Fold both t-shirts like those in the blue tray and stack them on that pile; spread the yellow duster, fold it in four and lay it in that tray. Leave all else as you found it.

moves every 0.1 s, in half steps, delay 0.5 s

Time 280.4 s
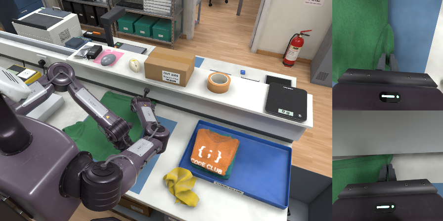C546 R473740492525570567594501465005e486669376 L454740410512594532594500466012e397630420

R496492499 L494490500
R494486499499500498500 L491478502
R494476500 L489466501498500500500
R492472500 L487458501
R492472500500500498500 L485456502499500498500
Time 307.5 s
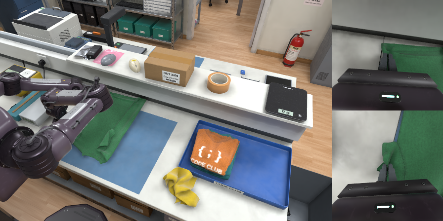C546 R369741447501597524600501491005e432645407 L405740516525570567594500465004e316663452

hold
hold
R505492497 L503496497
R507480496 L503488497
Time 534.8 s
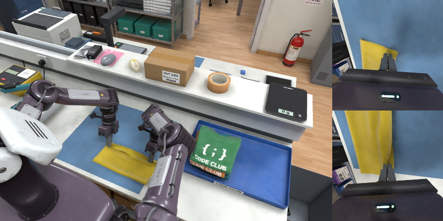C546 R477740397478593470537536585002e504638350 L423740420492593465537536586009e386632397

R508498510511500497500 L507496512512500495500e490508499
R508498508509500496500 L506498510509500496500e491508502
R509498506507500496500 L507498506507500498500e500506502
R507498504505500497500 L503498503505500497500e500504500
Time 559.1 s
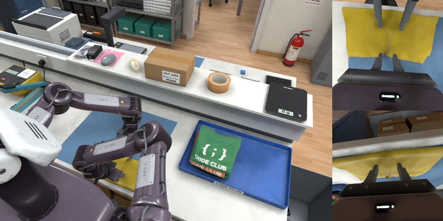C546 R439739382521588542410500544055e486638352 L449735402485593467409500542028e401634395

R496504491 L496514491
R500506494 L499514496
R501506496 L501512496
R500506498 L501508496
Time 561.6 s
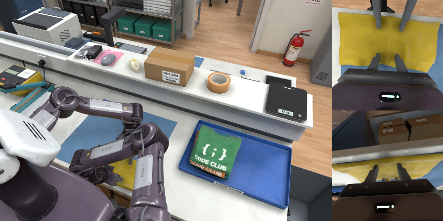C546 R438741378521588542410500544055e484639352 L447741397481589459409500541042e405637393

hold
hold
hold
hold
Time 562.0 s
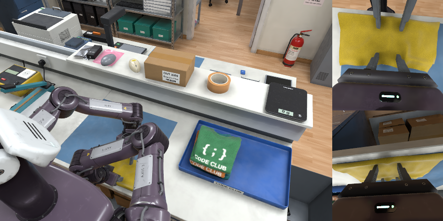C546 R438741378521588542410500544055e484639352 L447741397481589458409500541049e405637393

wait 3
R500504498500500500492 L497506497502500500494
R500504498500500500490 L497508497502500500490
hold
hold
R502504499498500501497
hold
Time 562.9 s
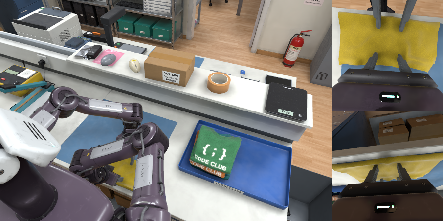C546 R438741378521588542410500544055e484639352 L447741397481589458409500541057e405637393

R502504499500500500500
hold
R502504499500500500495 L497508497500500500492
hold
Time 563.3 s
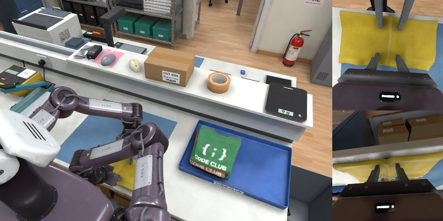C546 R438741378521588543410500544045e484640352 L447741397481589459409500541047e405637393

hold
hold
R502504499500500500494 L499508498500502500495
hold
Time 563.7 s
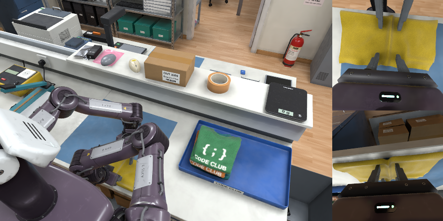C546 R438741378520588542410500544043e484640352 L446741397481589459409500541047e405637393

hold
hold
R502504499498500500495 L499508496502500500493
hold
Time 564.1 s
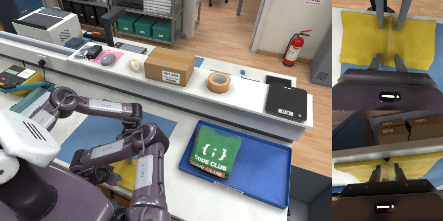C546 R438741378520588542410500544038e485639352 L446741397482589458409500541040e405637393

R502504499 L499508498500500500500
hold
R502504499500500500494 L499508498500500500495
hold
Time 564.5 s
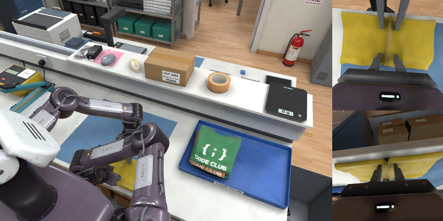C546 R438741378520588543410500544033e485639352 L446741397481589458409500542036e405637393

hold
hold
R503504497500500500494 L499508498502500500493
hold
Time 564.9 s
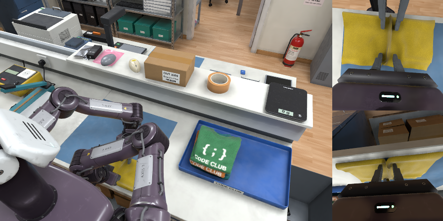C546 R438741378520588542410500543029e485639352 L446741397481589458409500542030e405637393

hold
hold
R503504497498500500495 L497508497500500500493
hold
hold
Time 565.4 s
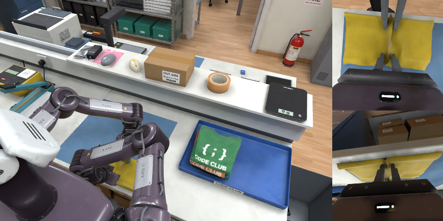C546 R437741378520588543410499543018e485639352 L446741397481589458409500542020e405637393

hold
R502504499498500500495 L499508496502500500494
hold
L499508498
hold
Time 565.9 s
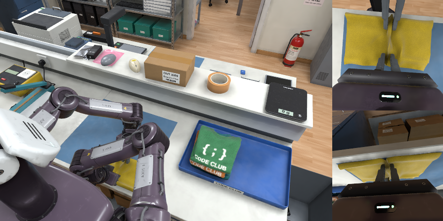C546 R437741378520588543410499543014e485639352 L446741397481589458409501542015e405637393

hold
hold
R500500498500500500500 L500500498500500500503
hold
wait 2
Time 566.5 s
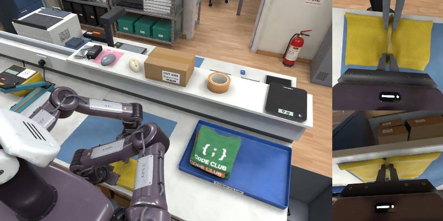C546 R437741378520588542410499543012e485639352 L446741397481589459409500542010e405637393

hold
L499500498500500500497
hold
R500502498 L500502498502500500497
R500504498 L500506498502500500506
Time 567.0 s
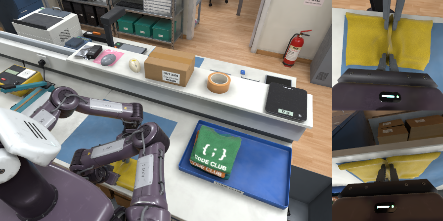C546 R437741378520588542410499543012e485639352 L447741397481589458409500542009e405637393

R502506499 L501506496500500500490
L499506498500500500495
hold
L499506498500500500495
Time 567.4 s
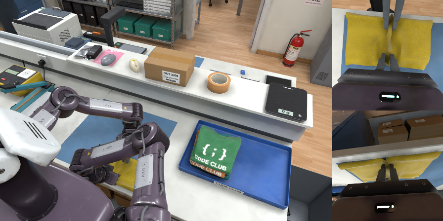C546 R437741378520588542410499543012e485639352 L446741397481589458409500542011e405637393

L499506498500500500507
hold
hold
hold
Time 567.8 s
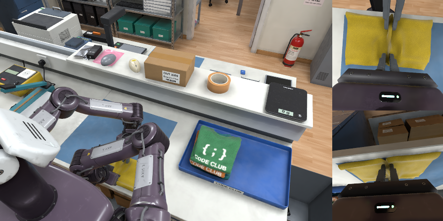C546 R437741378520588543410499543012e485639352 L447741397481589458409500542011e406637393

hold
R502500499 L501502496502500500500
R502496499 L501496496
R502490499500502498500 L499490496
R503484497 L499484496
R499482496 L499482496
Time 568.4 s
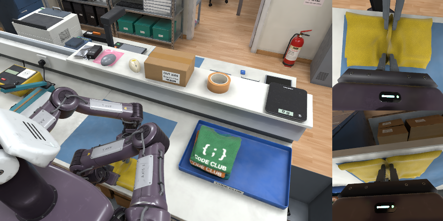C546 R437741378520588543410499543012e485639352 L446741397481589458409500542010e405637393

R501482496 L501482496
R501482496 L500480498
R500480498 L500478498
R500480498 L500480498
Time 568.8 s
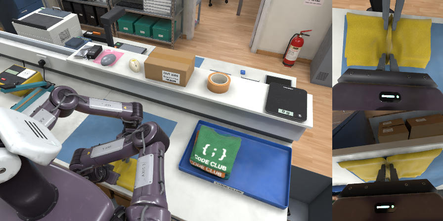C546 R438739378521588542410500544012e485639352 L446740397481589459409500542011e405637393

R502480499 L500482498e506484500
R501484496e504484499 L501484496e507482498
R501488496e498480500 L501486496e509486496
R500492498
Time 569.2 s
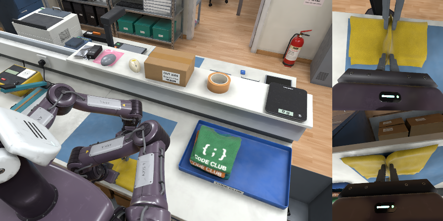C546 R438736378521588542410500544012e485637352 L446735397481589459409500542011e404634394

hold
L499500496
hold
hold
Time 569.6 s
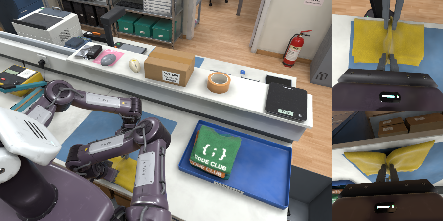C546 R438732378521588542410500544012e486634352 L447732397481589459409500542011e403630394

R501500496 L501498496504498499507
R501502496500500500510 L503496495507498498532
L503496495509500496500
R500502498 L504498493512502495540
R500504498 L506502491514500493540
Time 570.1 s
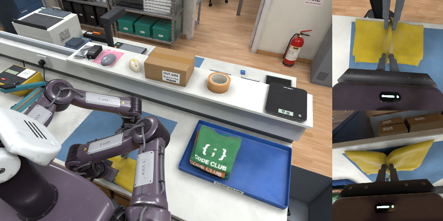C546 R438731378521588542410500544012e485632352 L447731397481589459409500542011e403629394

R501506496 L506504491514500493540
R501508496 L506508491516500494535
R501508496 L507512489517500492522
R501508496 L506514491515500491500
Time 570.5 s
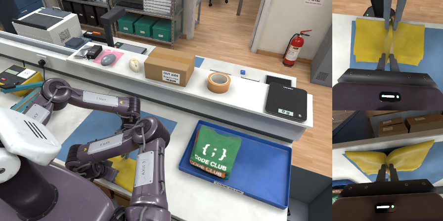C546 R438732378521588542410500544012e485633352 L447731397483591463409500541019e400628394

R499506496 L504514493514500493500
R499506496 L501514494512500495500
L501516494509500496500
R501502496 L501516494507500498500
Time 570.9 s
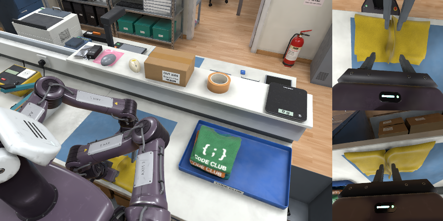C546 R438733378521588542410500544022e485634352 L448732396487595471409500542069e395627395

L501514494504500499500
L501512496502500499500
L499512496502500499500
L499510498
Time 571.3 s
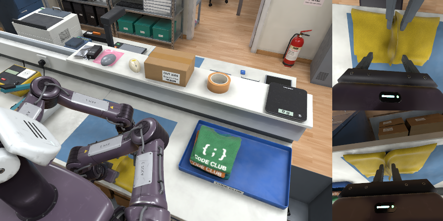C546 R438735378521588542410500544022e484635352 L449735395492598482409500542084e392628396

L500508498
hold
hold
hold
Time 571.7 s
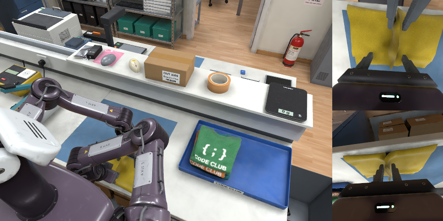C546 R438735378521588542410500544022e484635352 L449739394493599487409500542084e391630396

R500500498 L500498498500500500490
R500502498 L499498498500500500490
R500504498 L499496498500500500490
R501504496 L499496498
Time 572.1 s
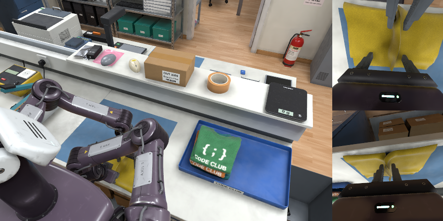C546 R437735378521588542410500544022e484635352 L449741394494599487409500542084e392631396

R501504496 L498496500
L496498499502500500472
hold
R500500498 L498498500500500500463
L498498500
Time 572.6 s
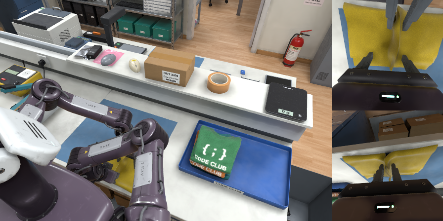C546 R437736378521588542410500544022e484635352 L449741394494599487409500542084e391631396

R500500498500500500479 L496498499500500500490
L497498497500500500490
R501498496 L498498500500500500490
L498500500500500500490
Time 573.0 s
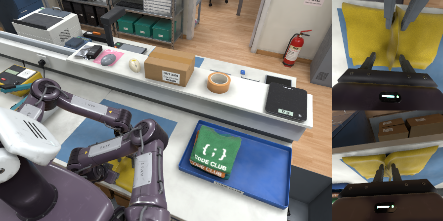C546 R437737378521588542410500544022e484636352 L448741394494599488409500542062e391631396

L496500499500500500463
hold
L499498498
L498498500
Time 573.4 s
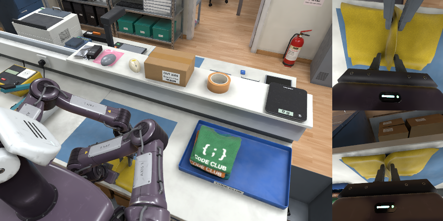C546 R437737378521588542410500544016e484636352 L447741395494599487409500542037e390630396

L496498499
L496498499
hold
hold
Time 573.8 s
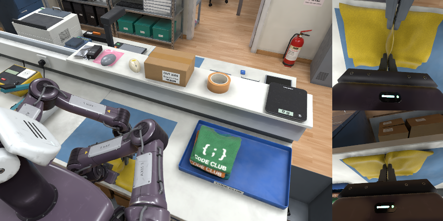C546 R437737378521588542410500544003e484636352 L447741395494599487409500542004e389630397

hold
L500500498
hold
hold
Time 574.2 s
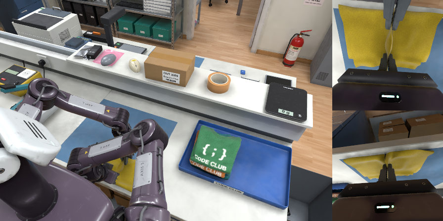C546 R437737378521588542410500544003e484636352 L446741395494599487409500542004e388630397

hold
R500490498 L500490498
R500480498500498500500 L500480498
R503472497 L500472498
R501468496500498500500 L499468496
R500466498e500466498 L501464496500502500500
R500464498e499452496 L500464498
R500462498e501458496 L500462498e499474496
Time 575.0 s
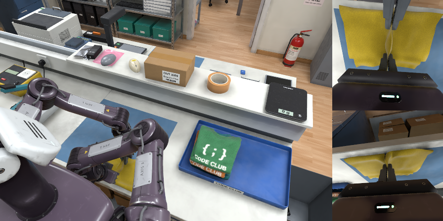C546 R437736378521588542410500544003e484635352 L446739396494599487409500542004e388630397

R500460498e501458494 L500460498
R502458499e500452492 L502458499
R502458499e502458490 L502458499
R502458500e503456488 L502456499
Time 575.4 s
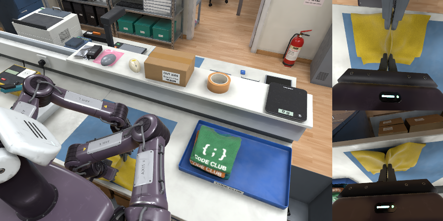C546 R438730378520588542410500543003e485630352 L446734396494599487409500542004e386626396

R502458500e503452486 L502458499
R502458500e505462489 L502460500
R502462499e511472490 L502460500
R502462499e505466487 L502460500
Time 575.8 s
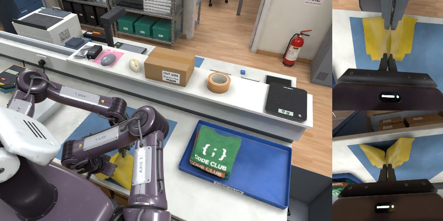C546 R438720378520588542410500543003e484620351 L446724396494599487409500542004e385621396

R502460500e503458482 L502462499
R502462500e506466485 L502462499
R502466499e509480490 L502466500
R502472500e507480489 L502472500
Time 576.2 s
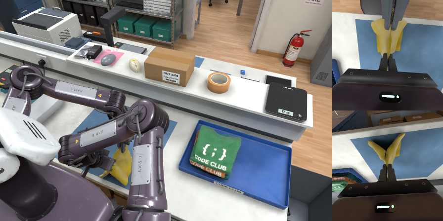C546 R438711379520588542410500543003e485611348 L446715396494599487409500542004e383616394

R502480500e503478488 L502480499e506482493
R502488499 L502488499
hold
hold
